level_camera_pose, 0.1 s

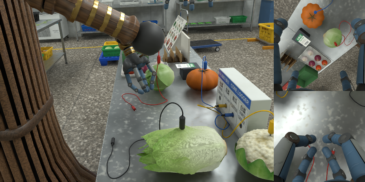R 19 463 1061, 36 83 -43, -92 40 1, 30, tips 0 -25 179, 25 0 179, 0 24 179, -25 0 179. L 252 115 1287, 0 100 0, -5 0 -100, 195, tips 0 110 179, 110 0 179, 0 -110 179, -110 0 179. Camera 571, -2 41 91, 100 5 0
R505616515536583457408540501030t500500500i500500500m500500500r500500500 L563529572500600500495500400195t500500500i500500500m500500500r500500500

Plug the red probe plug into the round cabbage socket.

R494617522527584453409538516030t500501500
